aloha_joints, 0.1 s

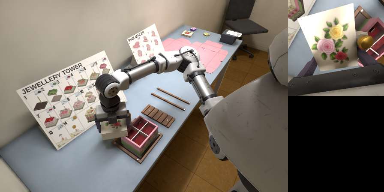R joints 19 106 -80 116 109 -91 117, 557 283 914, -1 1 -100, -32 -95 -1, 104. Torso joints 532. Base. Camera 112 413 1525, 62 -38 -69, -51 -86 1
[0.336, 1.844, -1.397, 2.022, 1.897, -1.588, 2.043, 0.94, 0.532, 0.000, 0.000, 0.000]

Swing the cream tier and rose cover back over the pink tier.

[0.346, 1.822, -1.363, 2.078, 1.900, -1.611, 1.809, 0.89, 0.531, 0.000, 0.000, 0.000]
